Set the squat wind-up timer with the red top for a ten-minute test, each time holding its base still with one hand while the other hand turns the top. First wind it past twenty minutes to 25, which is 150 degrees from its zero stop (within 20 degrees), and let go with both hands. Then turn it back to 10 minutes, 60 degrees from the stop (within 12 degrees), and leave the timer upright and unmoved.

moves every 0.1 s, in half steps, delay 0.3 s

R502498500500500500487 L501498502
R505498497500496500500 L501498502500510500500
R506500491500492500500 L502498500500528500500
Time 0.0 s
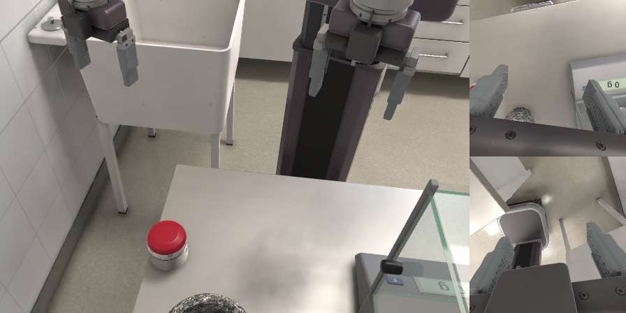C545 R449604404501600501412500547094e476489434 L544586364500600500588500453094e569472396

R510502484500484500500 L502498500500554500500
R514504477500478500500 L502500500500576500500
R519506470500472500500 L502500500500592500500
R521506464500468500500 L501498502500602500500
R521506464498466500500 L501498502500606500500
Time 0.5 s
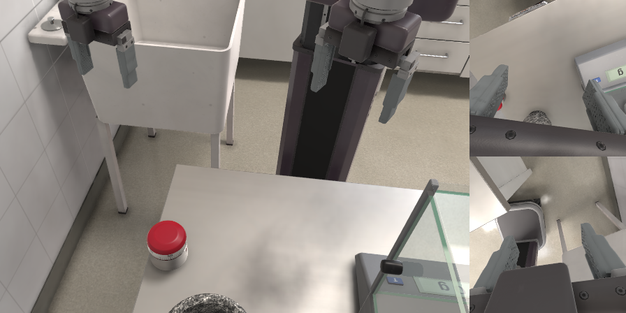C545 R451605401501600501408500539081e476490432 L544586364501600501572500430094e569472396

R520508466498464500500 L503498503500606500500
R520506466498464501500 L504498501500606500500
R520506466500466502500 L502500500500606500500
R518506465500466500500 L501500502500604500500
R518508467500466500500 L501498502500604500500
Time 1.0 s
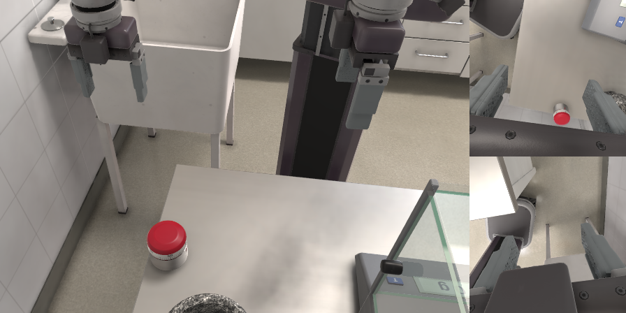C545 R455607392501600501400501509081e478493426 L544586364501600500485501401094e569472396

R518506469498466500500 L501498502500604500500
R519506470498466500500 L501498502500604500500
R518506469500466500500 L501498502500598500500
R518508469500466500500 L502498500500584500500
R518508469498466500500 L495506497492560506500
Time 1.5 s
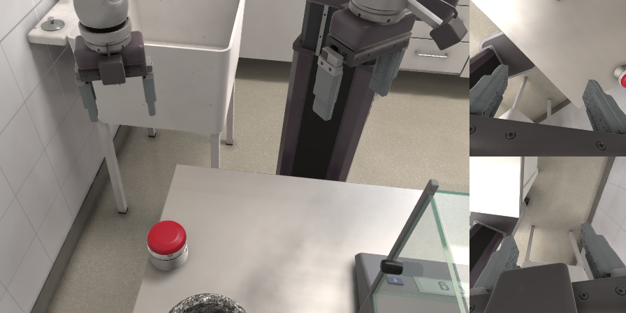C545 R460609382500600501403500477081e481497421 L544586364501600500409501458094e569473396

R518506469498466500500 L484516490480530514500
R517506471500466500500 L471524485473512520500
R517506471500466500500 L461532483470508524500
R516506475498466500500 L454540479472508524500
R514506475498468501500 L450546478474508523500
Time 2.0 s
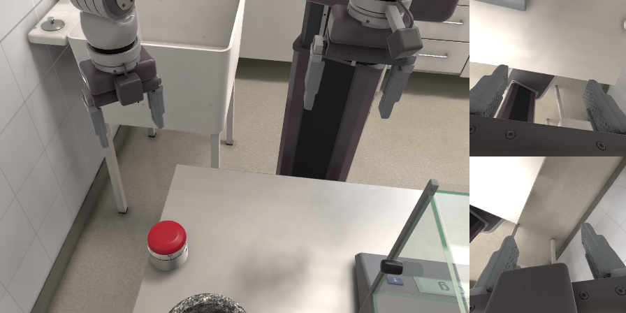C545 R464612373500600501415501447081e484501416 L542589363494599492401495512094e569473397

R512506474500468502500 L448550475474508523500
R514508475500468500500 L442554476472508524500
R514506475498466500500 L438556475472510524500
R514506477498466500500 L438558475472512522500
R514506477500466500500 L443554478473516518500
